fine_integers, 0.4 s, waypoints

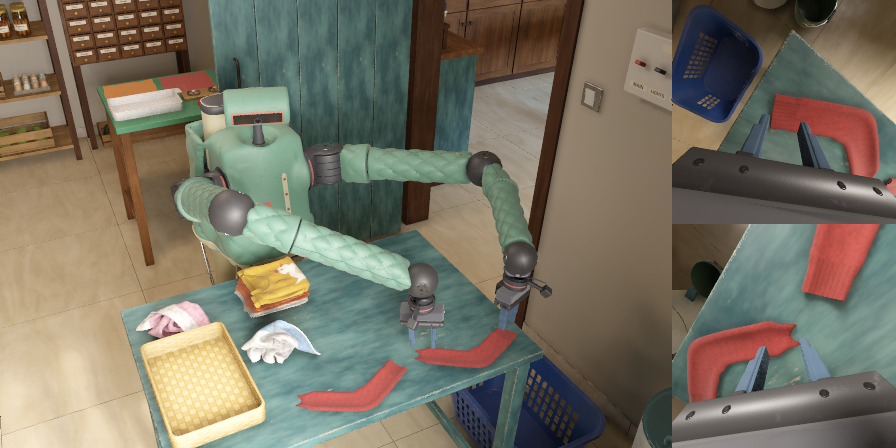R 869 112 46, 5 7 -100, -61 -78 -9, 43. L 913 364 47, 3 -8 -100, 32 -94 9, 40. Base. Camera 1937 -736 1282, -74 40 -54, 48 87 -1
86878,11152,4630,-28911,9975,-433,4343,91283,36389,4666,30173,4939,232,3994,0,0,0

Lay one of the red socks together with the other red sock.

87260,11388,1406,-28913,9970,-434,4343,91641,36350,1441,30173,4938,228,3994,4,-5,-3
